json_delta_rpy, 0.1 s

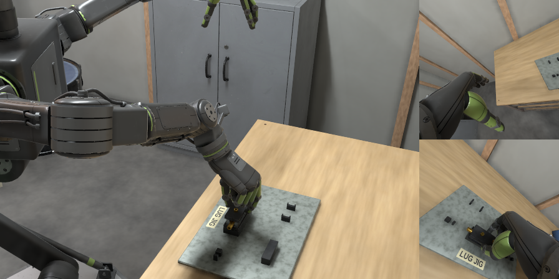R 547 -192 56, -6 3 -100, 93 -36 -7, 16, tips 15 26 124, 15 69 125, 6 45 63, -10 43 56, -22 42 51. L 517 167 344, 0 0 -100, -100 0 0, 96, tips 15 12 123, 21 -106 124, 4 -106 125, -13 -107 122, -28 -104 102. Camera 507 -1070 737, -2 86 -51, 100 3 1

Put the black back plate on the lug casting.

{"right": {"position": {"x": 0.6, "y": -0.2, "z": -0.8}, "rotation": {"roll": -0.6, "pitch": -1.5, "yaw": 0.0}, "grip": 0.01}}
